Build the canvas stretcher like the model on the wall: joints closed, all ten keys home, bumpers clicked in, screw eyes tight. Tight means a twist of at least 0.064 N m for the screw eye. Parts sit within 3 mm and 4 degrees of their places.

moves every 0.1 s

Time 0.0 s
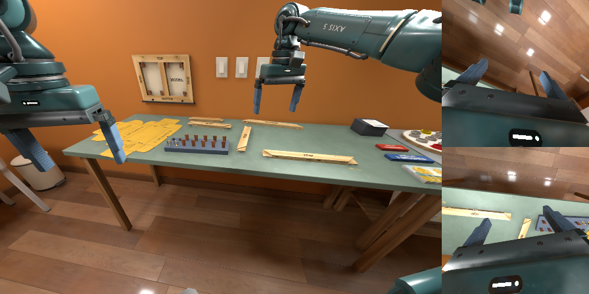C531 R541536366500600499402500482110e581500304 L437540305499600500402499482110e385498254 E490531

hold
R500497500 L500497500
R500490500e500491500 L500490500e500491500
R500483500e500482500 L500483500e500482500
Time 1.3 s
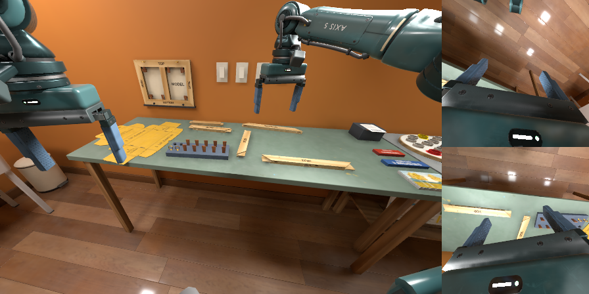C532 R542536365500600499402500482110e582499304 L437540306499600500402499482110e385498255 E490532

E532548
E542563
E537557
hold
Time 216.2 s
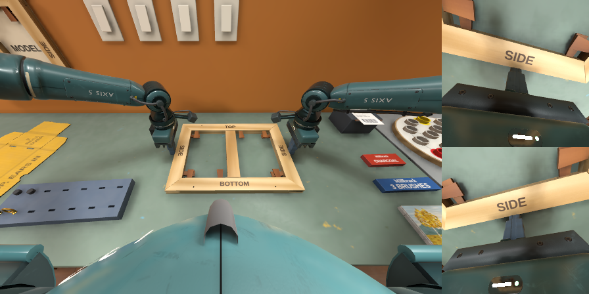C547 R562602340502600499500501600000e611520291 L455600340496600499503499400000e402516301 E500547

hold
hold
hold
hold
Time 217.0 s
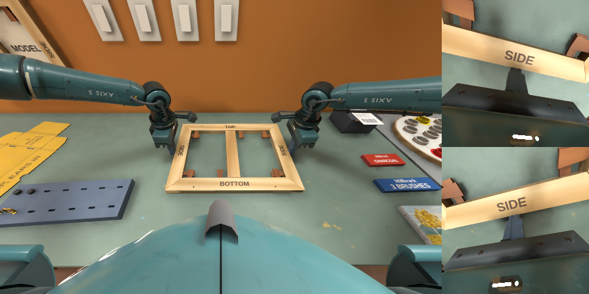C547 R562602340502600499500501600000e611520291 L455600340496600499503499400000e402516301 E500547

hold
hold
hold
hold
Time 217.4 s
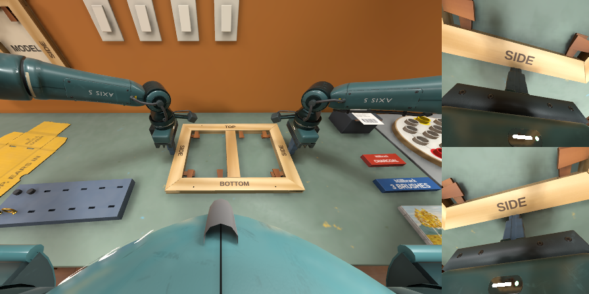C547 R562602340502600499500501600000e611520291 L455600340496600499503499400000e402516301 E500547

hold
hold
hold
hold
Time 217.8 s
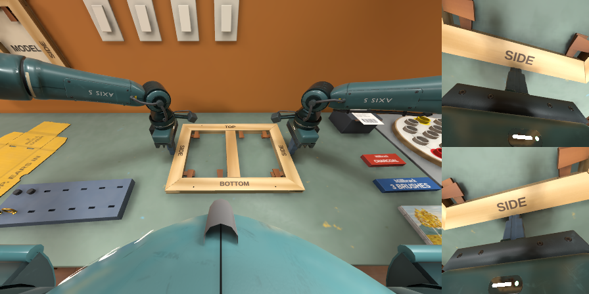C547 R562602340502600499500501600000e611520291 L455600340496600499503499400000e402516301 E500547

hold
hold
hold
hold
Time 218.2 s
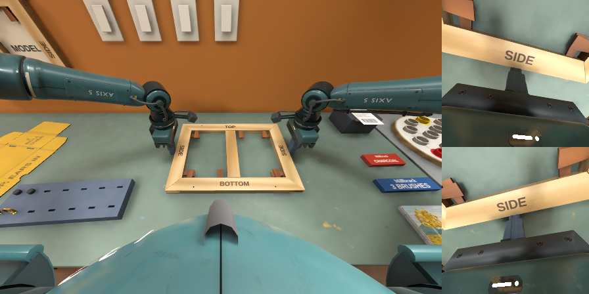C547 R562602340502600499500501600000e611520291 L455600340496600499503499400000e402516301 E500547

hold
hold
hold
hold
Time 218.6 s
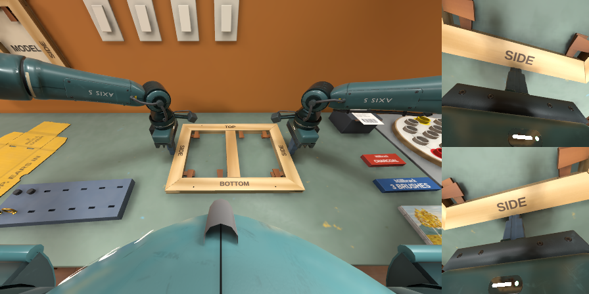C547 R562602340502600499500501600000e611520291 L455600340496600499503499400000e402516301 E500547

hold
hold
hold
hold
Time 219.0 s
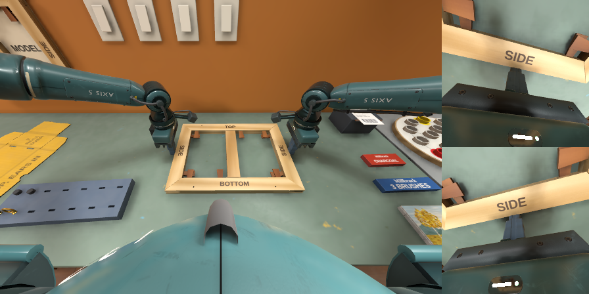C547 R562602340502600499500501600000e611520291 L455600340496600499503499400000e402516301 E500547

hold
hold
hold
hold
